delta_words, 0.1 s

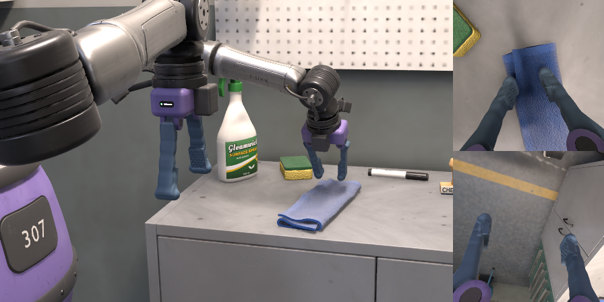R -63 264 869, 0 100 0, 32 0 95, 100. L 206 428 1420, 16 92 36, 91 0 -40, 33. Camera 485, -1 26 97, 100 3 0

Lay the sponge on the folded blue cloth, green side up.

R right 0 L left 12 up 14 away 35 tipnear 2 ccw 5 open 19
